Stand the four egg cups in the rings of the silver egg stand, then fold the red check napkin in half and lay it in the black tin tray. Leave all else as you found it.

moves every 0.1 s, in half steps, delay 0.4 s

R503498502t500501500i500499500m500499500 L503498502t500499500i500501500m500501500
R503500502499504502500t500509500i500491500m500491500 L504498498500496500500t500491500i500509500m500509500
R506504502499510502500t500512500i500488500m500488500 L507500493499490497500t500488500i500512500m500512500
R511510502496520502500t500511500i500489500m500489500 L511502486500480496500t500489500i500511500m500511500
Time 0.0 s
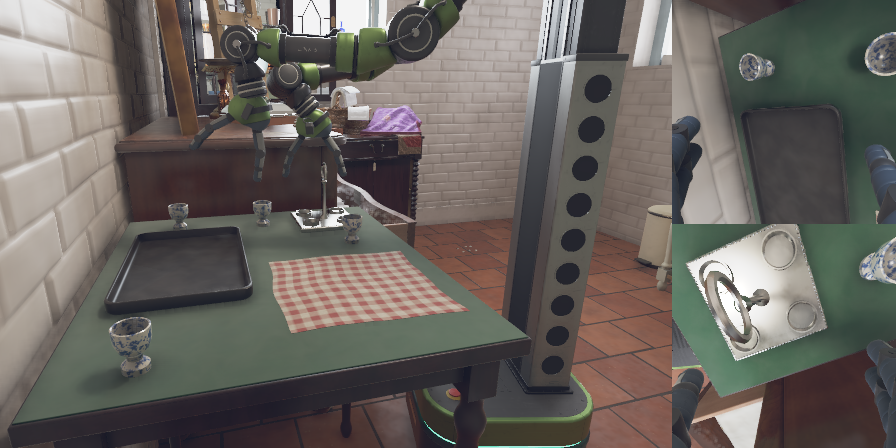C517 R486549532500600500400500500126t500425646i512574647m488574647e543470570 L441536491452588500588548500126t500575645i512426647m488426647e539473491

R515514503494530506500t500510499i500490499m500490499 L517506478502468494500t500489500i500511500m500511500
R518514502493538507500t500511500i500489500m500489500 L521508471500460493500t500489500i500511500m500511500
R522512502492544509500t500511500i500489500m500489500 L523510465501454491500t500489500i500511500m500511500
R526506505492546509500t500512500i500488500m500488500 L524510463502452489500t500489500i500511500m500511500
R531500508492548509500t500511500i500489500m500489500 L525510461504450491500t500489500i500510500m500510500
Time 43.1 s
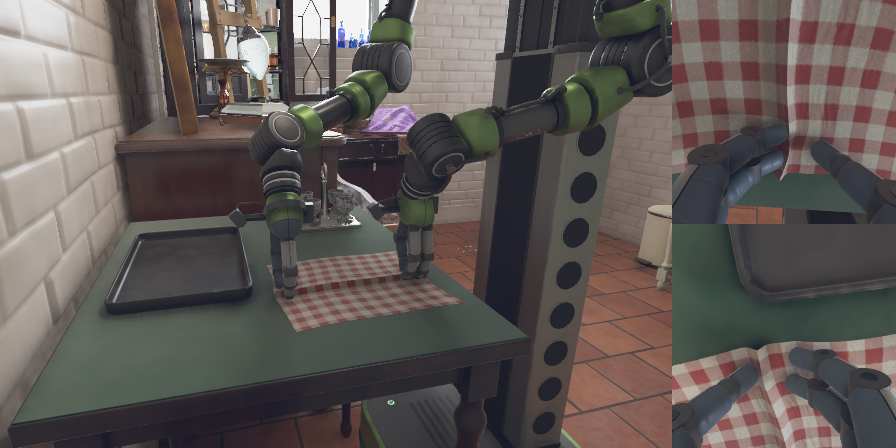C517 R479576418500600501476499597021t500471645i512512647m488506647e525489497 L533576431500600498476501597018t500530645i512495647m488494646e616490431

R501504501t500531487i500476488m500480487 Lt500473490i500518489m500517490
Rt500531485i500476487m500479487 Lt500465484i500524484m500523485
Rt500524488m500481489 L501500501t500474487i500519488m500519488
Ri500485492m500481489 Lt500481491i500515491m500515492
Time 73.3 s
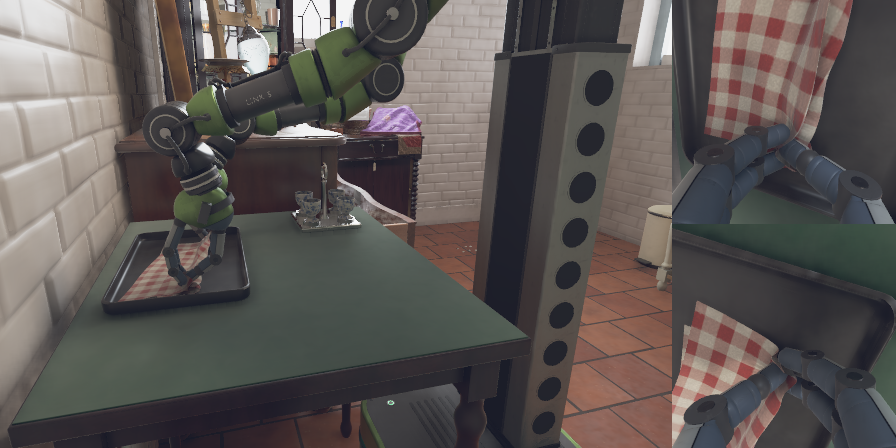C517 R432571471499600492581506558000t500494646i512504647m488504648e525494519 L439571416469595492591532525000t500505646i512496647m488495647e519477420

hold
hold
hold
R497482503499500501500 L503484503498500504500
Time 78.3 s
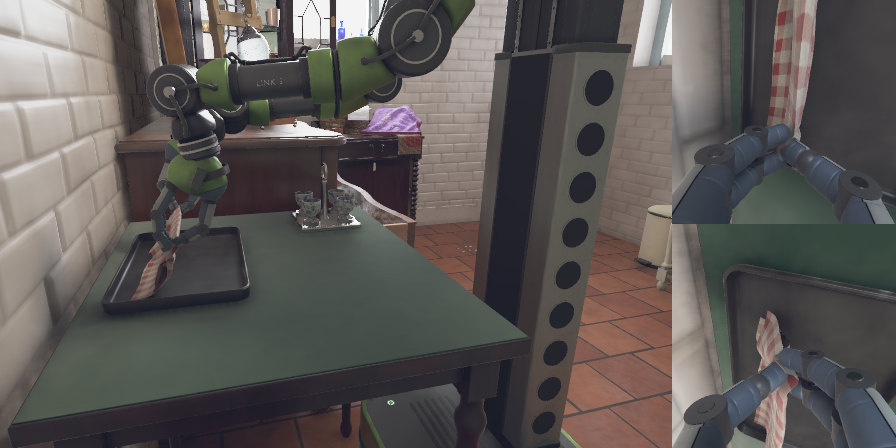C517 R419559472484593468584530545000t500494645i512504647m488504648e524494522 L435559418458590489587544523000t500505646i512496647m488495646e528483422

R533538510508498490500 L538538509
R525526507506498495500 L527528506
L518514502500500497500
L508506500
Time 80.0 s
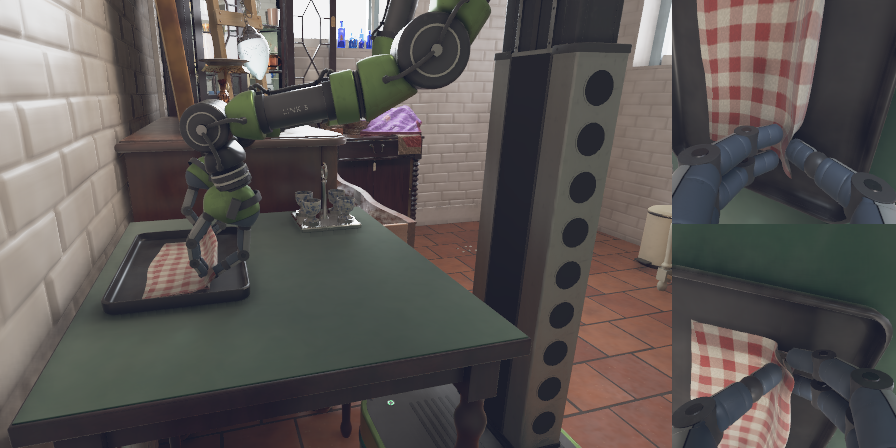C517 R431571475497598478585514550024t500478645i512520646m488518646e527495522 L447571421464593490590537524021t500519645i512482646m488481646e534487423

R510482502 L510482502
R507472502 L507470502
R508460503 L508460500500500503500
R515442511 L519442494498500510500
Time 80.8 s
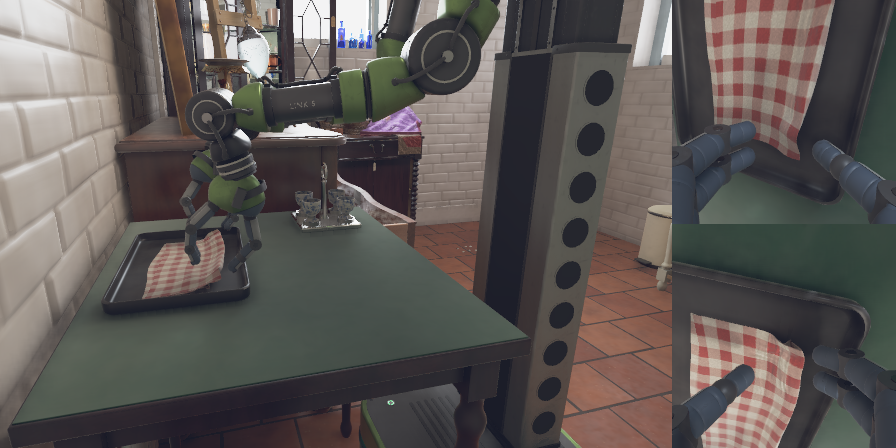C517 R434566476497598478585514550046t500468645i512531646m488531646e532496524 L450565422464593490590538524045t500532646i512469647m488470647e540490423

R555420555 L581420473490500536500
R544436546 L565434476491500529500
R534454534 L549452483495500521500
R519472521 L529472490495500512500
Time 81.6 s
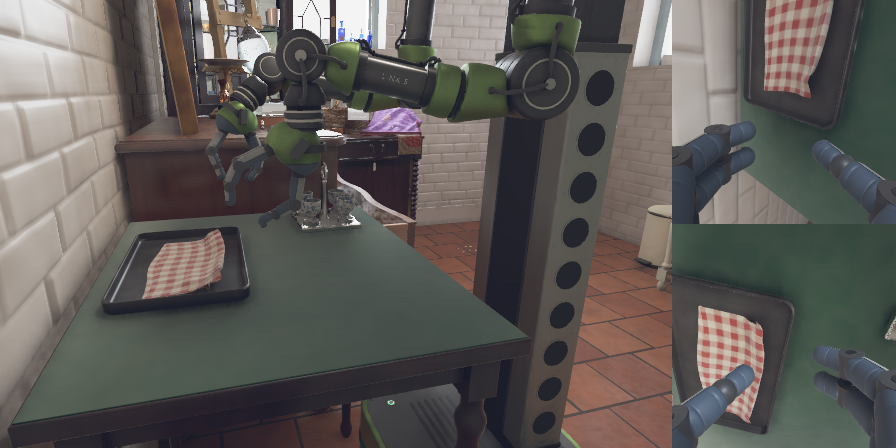C517 R446542489497597478585514550046t500468645i512531646m488531646e547498529 L468541415437576484573565520045t500532646i512469647m488469647e576498423

hold
hold
hold
hold
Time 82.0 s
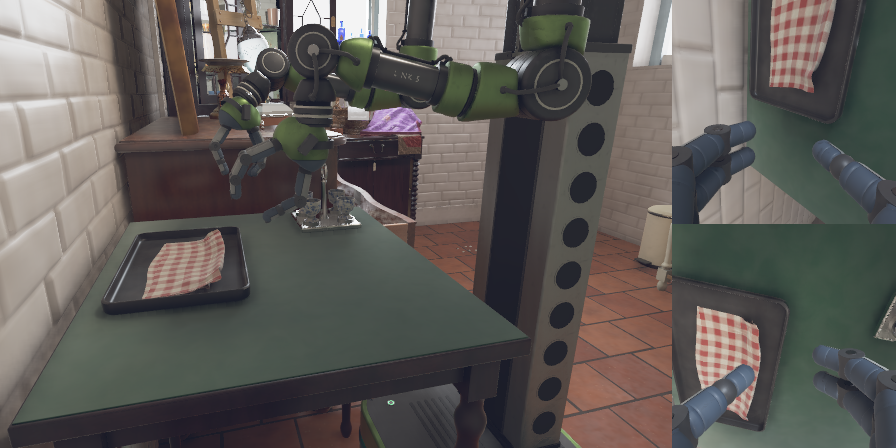C517 R447541490497598478585514550046t500468645i512531646m488531646e548498529 L468540414436575483572567519045t500532646i512469647m488469647e577498423

hold
hold
hold
hold
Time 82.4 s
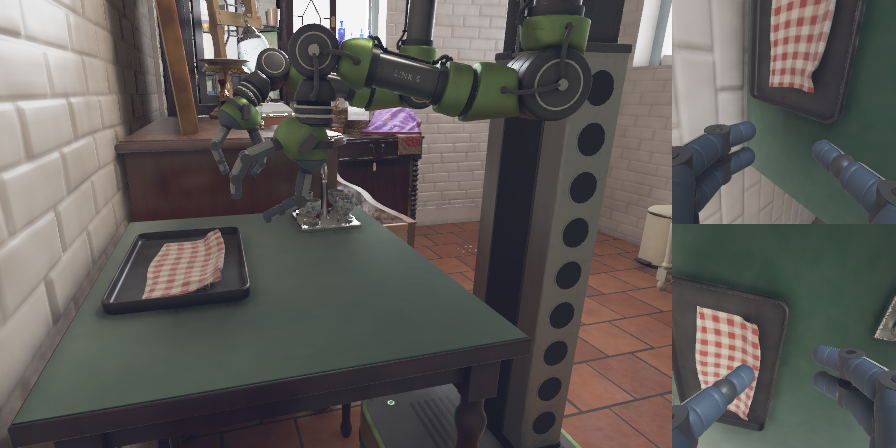C517 R447541490497598478585514550046t500468645i512531646m488531646e548498529 L469540414436575483572567519045t500532646i512469647m488469647e578498423

hold
hold
hold
hold
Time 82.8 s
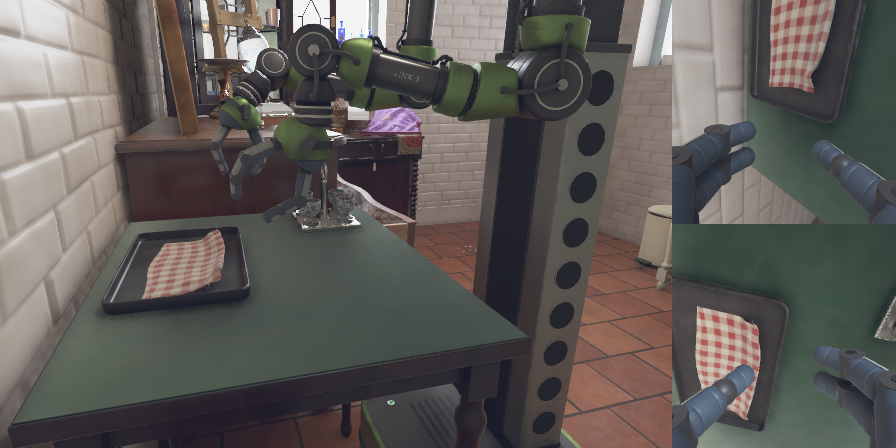C517 R447541490497598478585514550046t500468645i512531646m488531646e548498529 L469540414436575483572567519045t500532646i512469647m488469647e578498423

done
